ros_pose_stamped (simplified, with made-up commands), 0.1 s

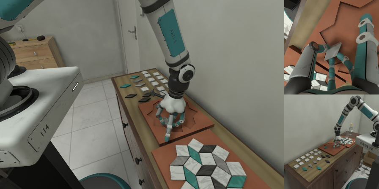R 494 178 855, -14 -1 -99, 99 4 -14, 31, tips 0 -24 147, 101 -33 139, 14 19 146, -14 19 147, -94 -31 142. Base. Camera 381 -255 1315, 0 82 -57, 100 -5 -6
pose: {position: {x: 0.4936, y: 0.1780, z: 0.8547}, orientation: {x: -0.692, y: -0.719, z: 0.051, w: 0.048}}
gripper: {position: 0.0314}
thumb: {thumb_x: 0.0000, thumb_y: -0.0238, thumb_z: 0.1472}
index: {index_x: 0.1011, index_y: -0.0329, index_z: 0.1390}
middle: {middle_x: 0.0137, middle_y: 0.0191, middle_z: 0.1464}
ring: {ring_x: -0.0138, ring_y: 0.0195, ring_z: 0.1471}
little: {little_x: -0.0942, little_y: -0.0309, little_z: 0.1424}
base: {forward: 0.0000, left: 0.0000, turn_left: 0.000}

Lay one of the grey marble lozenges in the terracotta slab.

pose: {position: {x: 0.4934, y: 0.1778, z: 0.8468}, orientation: {x: -0.690, y: -0.720, z: 0.053, w: 0.049}}
gripper: {position: 0.0166}
thumb: {thumb_x: 0.0000, thumb_y: -0.0174, thumb_z: 0.1443}
index: {index_x: 0.1027, index_y: -0.0334, index_z: 0.1376}
middle: {middle_x: 0.0126, middle_y: 0.0159, middle_z: 0.1452}
ring: {ring_x: -0.0110, ring_y: 0.0136, ring_z: 0.1444}
little: {little_x: -0.0977, little_y: -0.0319, little_z: 0.1409}
base: {forward: -0.0001, left: 0.0002, turn_left: 0.000}
